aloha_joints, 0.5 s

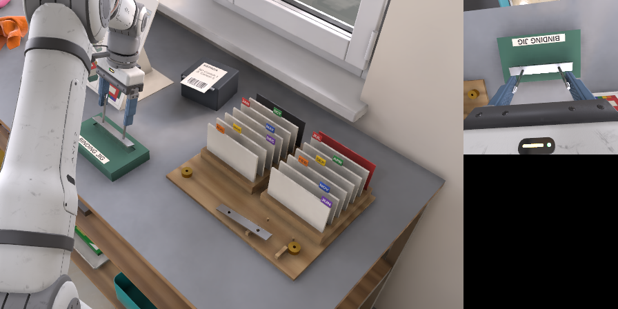R joints -32 52 75 11 64 36, 561 361 104, -25 4 -97, 17 99 0, 85. Torso joints 480. Camera -30 -309 826, 62 36 -70, 56 -83 6
[-0.563, 0.916, 1.304, 0.190, 1.123, 0.636, 0.78, 0.480]

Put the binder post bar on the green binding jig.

[-0.611, 0.834, 1.454, 0.083, 0.925, 0.732, 0.73, 0.480]
